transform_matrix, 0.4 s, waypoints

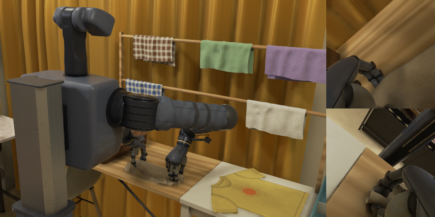R 425 -204 14, 0 0 -100, -99 11 0, 17, tips 16 36 121, 23 68 124, 6 67 123, -9 40 63, -21 39 57. L 458 15 15, 1 0 -100, -99 12 -1, 37, tips 15 -20 124, 23 -72 125, 6 -72 125, -9 -40 65, -21 -39 59. Base. Camera -715 -689 680, 86 43 -28, 46 -89 4
right matrix: -0.112 -0.994 -0.002 0.425 -0.994 0.112 0.000 -0.204 0.000 0.002 -1.000 0.014; gripper: 0.017; thumb: 0.016 0.036 0.121; index: 0.023 0.068 0.124; middle: 0.006 0.067 0.123; ring: -0.009 0.040 0.063; little: -0.021 0.039 0.057
left matrix: -0.119 -0.993 0.013 0.458 -0.993 0.119 -0.002 0.015 0.000 -0.013 -1.000 0.015; gripper: 0.037; thumb: 0.015 -0.020 0.124; index: 0.023 -0.072 0.125; middle: 0.006 -0.072 0.125; ring: -0.009 -0.040 0.065; little: -0.021 -0.039 0.059
base: 0.000 0.000 0.000

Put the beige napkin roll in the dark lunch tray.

right matrix: -0.113 -0.994 -0.001 0.427 -0.994 0.113 0.000 -0.203 0.000 0.001 -1.000 0.012; gripper: 0.015; thumb: 0.015 0.034 0.122; index: 0.023 0.066 0.125; middle: 0.006 0.064 0.124; ring: -0.009 0.040 0.058; little: -0.021 0.040 0.053
left matrix: -0.118 -0.993 0.016 0.459 -0.993 0.118 -0.001 0.014 -0.001 -0.016 -1.000 0.012; gripper: 0.008; thumb: 0.016 -0.039 0.120; index: 0.022 -0.062 0.124; middle: 0.006 -0.062 0.123; ring: -0.009 -0.040 0.061; little: -0.020 -0.039 0.056
